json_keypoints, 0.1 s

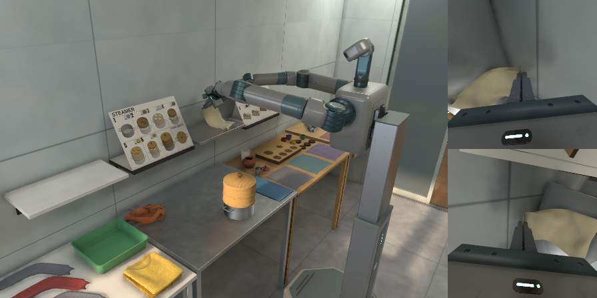R 956 -36 493, 73 31 -61, -64 0 -77, 2. L 956 70 491, 73 -31 -61, 64 0 77, 2. Base. Camera -449 1647 1126, 57 -72 -40, -78 -63 1
{"right": {"points": [868.2, -72.7, 566.0, 963.1, -36.1, 501.3, 948.8, -36.0, 484.3]}, "left": {"points": [868.8, 107.5, 564.1, 963.3, 70.1, 499.3, 949.0, 70.1, 482.3]}, "base": [0.0, 0.0, 0.000]}

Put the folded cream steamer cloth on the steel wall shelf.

{"right": {"points": [855.3, -82.2, 559.0, 948.0, -42.4, 493.3, 935.2, -42.7, 478.0]}, "left": {"points": [852.4, 99.5, 559.1, 947.0, 64.5, 493.4, 934.2, 64.2, 478.1]}, "base": [0.0, 0.1, 0.000]}
